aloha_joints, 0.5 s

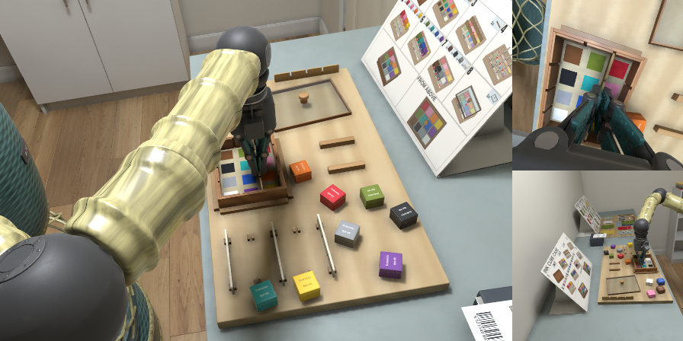R joints 123 52 63 117 108 82 -21, 640 -221 55, -1 0 -100, 98 -18 -1, 2. Torso joints 444. Camera 499 -866 691, 15 69 -71, 95 -30 -10
[2.152, 0.908, 1.099, 2.049, 1.888, 1.427, -0.360, 0.02, 0.444]

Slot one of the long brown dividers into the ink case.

[2.152, 0.909, 1.099, 2.051, 1.888, 1.426, -0.360, 0.13, 0.444]
